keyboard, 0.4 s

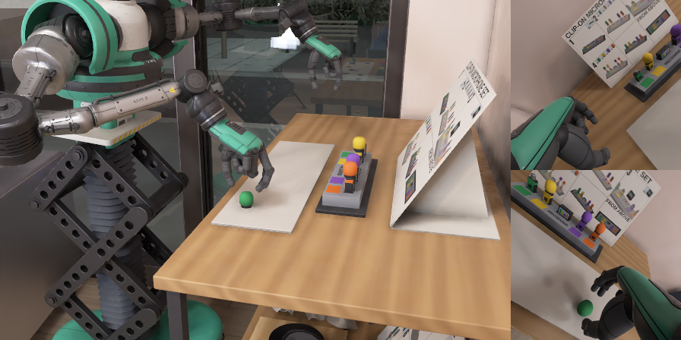R -24 393 1008, 0 100 1, 96 0 -28, 46, tips 15 16 124, 24 77 125, 6 77 125, -10 41 66, -21 39 60. L 190 285 1457, 0 100 0, -90 0 44, 28, tips 15 -17 124, 15 -77 125, 7 -43 74, -10 -40 66, -22 -39 60. Base. Camera 1312, 0 34 94, 100 1 0

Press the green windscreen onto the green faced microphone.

R> f21 x12 thumb 0 3 0 index 0 -6 0 middle 0 -7 0 L> x1
